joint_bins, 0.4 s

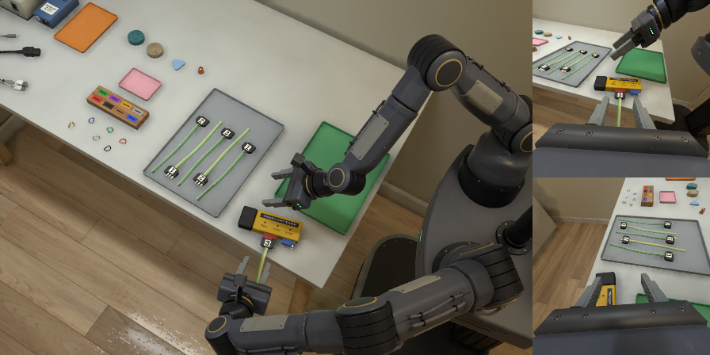R joints -33 61 8 93 75 -43 116, 564 109 117, 74 6 -67, 8 -100 1, 70. L joints 40 55 11 65 29 83 51, 526 307 108, 6 -89 -45, -100 -7 0, 42. Torso joints 510. Camera 383 729 1358, 15 -46 -88, -93 -37 4

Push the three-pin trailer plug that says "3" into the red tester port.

done
